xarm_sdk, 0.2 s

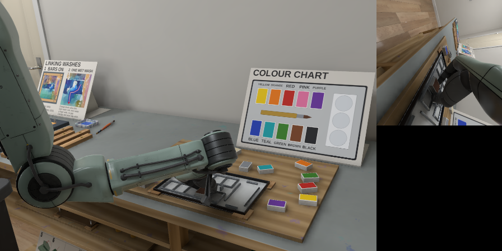R 424 -289 854, 60 -21 -77, 36 93 2, 16, tips 19 31 148, 20 79 150, 8 54 76, -13 52 67. Camera -428 -471 1348, 91 23 -33, 21 -97 -8
arm.set_servo_cartesian([423.8, -289.2, 854.1, 178.7, 39.5, 158.4])
arm.set_gripper_position(119)
arm.move_thumb(18.9, 30.9, 148.5)
arm.move_index(20.3, 78.7, 150.4)
arm.move_middle(8.1, 53.6, 75.9)
arm.move_ring(-13.4, 52.2, 67.1)

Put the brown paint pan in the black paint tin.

arm.set_servo_cartesian([424.4, -289.5, 856.1, 178.8, 39.3, 158.4])
arm.set_gripper_position(131)
arm.move_thumb(20.0, 29.2, 148.6)
arm.move_index(20.3, 80.7, 150.5)
arm.move_ring(-13.4, 52.3, 67.2)
